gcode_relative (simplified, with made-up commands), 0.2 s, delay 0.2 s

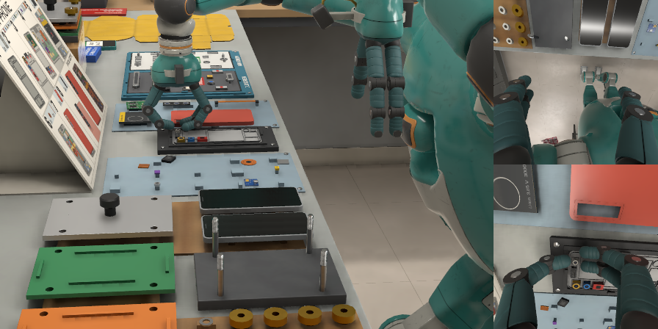R 530 -237 6, 0 0 -100, -99 -11 0, 12, tips 0 -15 130, 12 13 130, -12 14 131. L 293 228 200, 0 0 -100, 0 -100 0, 126, tips 0 75 145, 12 -74 147, -12 -74 147. Base. Camera 561 1205 526, -10 -92 -38, -99 11 1

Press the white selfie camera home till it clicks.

T1 G91 G1 X-1.4 Y0.3 Z5.5 A-0.3 B2.2 C0.0 S12.1
